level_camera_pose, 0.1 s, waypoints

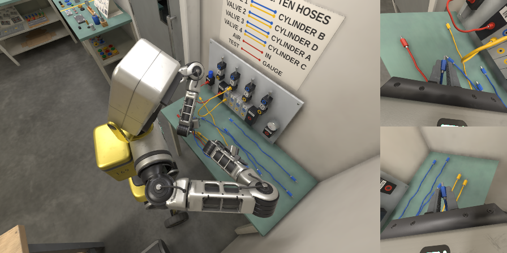R 217 833 293, 77 61 -17, -29 10 -95, 15. L -22 901 621, 24 63 74, 97 -23 -12, 15. Base. Camera 986, -4 84 53, 100 5 0
R554708323577561483471510405015 L494725405524563574597477488015 B500500500

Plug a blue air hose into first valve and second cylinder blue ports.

R551699342579561501490514402000 L496726414551560562586464463000
